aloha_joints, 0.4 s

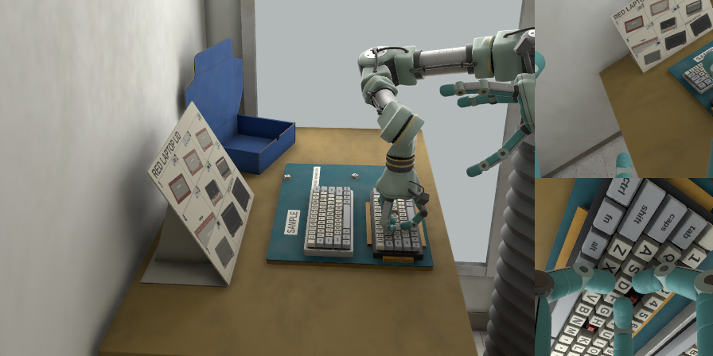R joints 74 52 -93 123 -137 99 -106, 395 -232 39, 0 0 -100, 85 -53 0, 18, tips 0 -17 133, 15 8 133, -16 8 133. L joints 95 47 -71 138 -147 71 -45, 483 41 402, 68 -63 -37, -67 -74 5, 142, tips 0 82 147, 71 -41 147, -71 -41 147. Torso joints 386. Camera 1205 839 802, -38 -82 -43, -90 43 -2
[1.653, 0.812, -1.241, 2.414, -2.569, 1.244, -0.794, 1.00, 0.000, 0.082, 0.147, 0.071, -0.041, 0.147, -0.071, -0.041, 0.147, 1.297, 0.904, -1.620, 2.141, -2.387, 1.730, -1.853, 0.13, 0.000, -0.017, 0.133, 0.015, 0.008, 0.133, -0.016, 0.008, 0.133, 0.386]

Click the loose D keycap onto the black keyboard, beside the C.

[1.653, 0.812, -1.241, 2.414, -2.569, 1.244, -0.794, 1.00, 0.000, 0.082, 0.147, 0.071, -0.041, 0.147, -0.071, -0.041, 0.147, 1.306, 0.902, -1.620, 2.153, -2.393, 1.740, -1.843, 0.05, 0.000, -0.011, 0.133, 0.010, 0.006, 0.133, -0.011, 0.006, 0.133, 0.386]
